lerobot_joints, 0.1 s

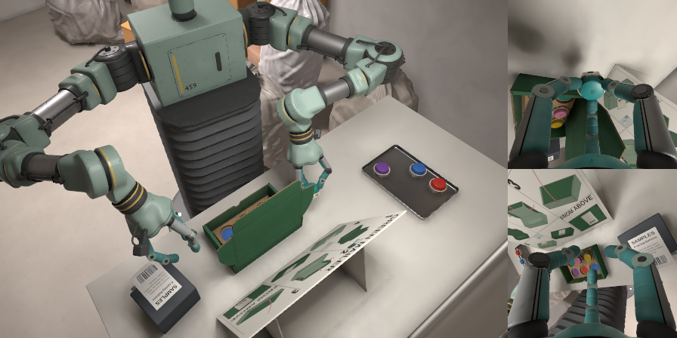R joints 101 54 -87 101 -108 86 -20, 562 -231 250, 33 33 -88, -64 -60 -47, 42, tips 0 -29 147, 25 15 147, -25 14 147. L joints 87 38 -92 127 -151 109 120, 470 143 106, 36 2 -93, 40 90 18, 33, tips 0 24 146, 23 -14 146, -20 -12 146. Torso joints 353. Base. Camera 960 -227 937, -58 24 -78, 44 89 -5
{"right_j1.pos": 101.4, "right_j2.pos": 53.7, "right_j3.pos": -87.1, "right_j4.pos": 101.2, "right_j5.pos": -107.9, "right_j6.pos": 86.1, "right_j7.pos": -19.8, "right_grip.pos": 30, "right_thumb_x.pos": 0.0, "right_thumb_y.pos": -29.2, "right_thumb_z.pos": 146.7, "right_index_x.pos": 25.1, "right_index_y.pos": 14.7, "right_index_z.pos": 146.9, "right_middle_x.pos": -25.1, "right_middle_y.pos": 14.4, "right_middle_z.pos": 146.7, "left_j1.pos": 86.8, "left_j2.pos": 37.5, "left_j3.pos": -92.2, "left_j4.pos": 127.0, "left_j5.pos": -151.0, "left_j6.pos": 108.8, "left_j7.pos": 119.6, "left_grip.pos": 23, "left_thumb_x.pos": 0.0, "left_thumb_y.pos": 23.8, "left_thumb_z.pos": 146.0, "left_index_x.pos": 23.1, "left_index_y.pos": -13.5, "left_index_z.pos": 146.5, "left_middle_x.pos": -19.8, "left_middle_y.pos": -12.2, "left_middle_z.pos": 145.6, "t1.pos": 352.9, "forward.pos": 0.0, "left.pos": 0.0, "turn_left.pos": 0.0}

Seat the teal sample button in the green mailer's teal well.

{"right_j1.pos": 101.4, "right_j2.pos": 53.7, "right_j3.pos": -87.1, "right_j4.pos": 101.3, "right_j5.pos": -107.9, "right_j6.pos": 86.1, "right_j7.pos": -19.8, "right_grip.pos": 30, "right_thumb_x.pos": 0.0, "right_thumb_y.pos": -28.5, "right_thumb_z.pos": 146.7, "right_index_x.pos": 24.9, "right_index_y.pos": 14.8, "right_index_z.pos": 147.0, "right_middle_x.pos": -25.3, "right_middle_y.pos": 14.3, "right_middle_z.pos": 146.7, "left_j1.pos": 87.4, "left_j2.pos": 23.6, "left_j3.pos": -90.6, "left_j4.pos": 114.1, "left_j5.pos": -143.1, "left_j6.pos": 113.3, "left_j7.pos": 117.6, "left_grip.pos": 13, "left_thumb_x.pos": 0.0, "left_thumb_y.pos": 11.6, "left_thumb_z.pos": 141.4, "left_index_x.pos": 6.7, "left_index_y.pos": -3.8, "left_index_z.pos": 138.9, "left_middle_x.pos": -6.2, "left_middle_y.pos": -3.7, "left_middle_z.pos": 139.2, "t1.pos": 353.0, "forward.pos": 0.1, "left.pos": 0.0, "turn_left.pos": 0.0}
